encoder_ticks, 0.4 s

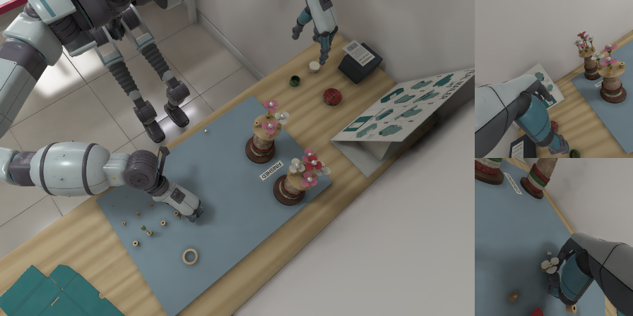R joints 130 56 -98 110 60 -60 36, 803 -229 21, 8 -19 -98, 91 40 0, 0, tips 24 44 133, 28 67 136, 9 54 93. L joints 151 72 -86 115 84 -85 43, 679 360 293, 0 0 -100, -100 0 0, 68, tips 22 2 154, 21 -118 155, 9 -54 92. Torso joints 280. Base. Camera 1005 -210 949, -25 24 -94, 62 79 4
3526,2682,936,3295,2725,1371,2455,0,24,44,133,28,67,136,9,54,93,3764,2871,1070,3360,2998,1084,2540,68,22,2,154,21,-118,155,9,-54,92,280,0,0,2048

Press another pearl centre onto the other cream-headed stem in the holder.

3526,2682,936,3295,2725,1371,2455,0,24,46,131,28,65,134,9,53,89,3764,2871,1070,3360,2998,1084,2540,68,22,2,154,21,-118,155,9,-54,93,280,0,0,2048
